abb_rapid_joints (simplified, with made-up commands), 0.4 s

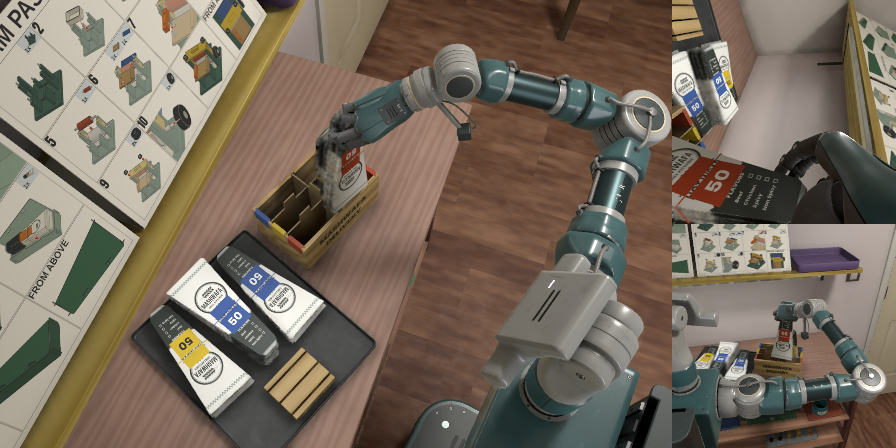R joints 101 89 -81 114 112 -48 -72, 519 -304 363, 74 -7 -67, 18 98 9, 45, tips 16 13 124, 24 74 125, 6 71 125, -10 43 56, -22 42 51. Torso joints 689. Base. Camera 175 280 1317, 25 -38 -89, -87 -49 -4
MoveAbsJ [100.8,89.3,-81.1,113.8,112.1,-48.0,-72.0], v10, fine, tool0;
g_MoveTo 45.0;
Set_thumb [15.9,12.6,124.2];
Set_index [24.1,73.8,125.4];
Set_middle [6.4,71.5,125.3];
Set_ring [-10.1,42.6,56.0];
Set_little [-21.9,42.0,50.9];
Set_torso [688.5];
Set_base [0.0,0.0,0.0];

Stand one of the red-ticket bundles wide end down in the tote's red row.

MoveAbsJ [99.8,92.3,-80.7,110.8,117.0,-49.8,-79.7], v100, fine, tool0;
g_MoveTo 30.6;
Set_thumb [16.6,26.9,122.3];
Set_index [23.7,67.4,124.3];
Set_middle [6.0,64.4,123.5];
Set_ring [-10.6,42.1,56.2];
Set_little [-21.2,41.1,51.8];
Set_base [-0.2,0.0,0.0];
